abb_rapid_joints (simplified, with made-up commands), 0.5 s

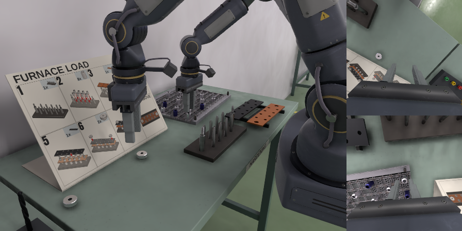R joints -4 52 9 87 -35 51 40, 527 -116 56, 0 0 -100, 9 100 0, 25. L joints -19 30 -36 100 -3 51 13, 460 292 146, 0 0 -100, -40 92 0, 44. Torso joints 572. Base. Camera 100 716 418, 47 -79 -39, -86 -51 -1
T_ROB_R: MoveAbsJ [-4.0,51.8,9.2,86.8,-35.4,51.2,39.9], v10, fine, tool0;
T_ROB_R: g_MoveTo 25.1;
T_ROB_L: MoveAbsJ [-19.4,29.8,-36.0,99.9,-3.0,50.8,13.1], v10, fine, tool0;
T_ROB_L: g_MoveTo 44.1;
Set_torso [571.8];
Set_base [0.0,0.0,0.0];

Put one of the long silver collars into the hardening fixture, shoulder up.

T_ROB_R: MoveAbsJ [-2.9,54.8,9.4,86.4,-37.7,49.0,41.3], v50, fine, tool0;
T_ROB_L: MoveAbsJ [-19.4,29.9,-35.9,99.9,-3.0,50.7,13.0], v10, fine, tool0;
Set_base [0.0,-0.1,0.0];
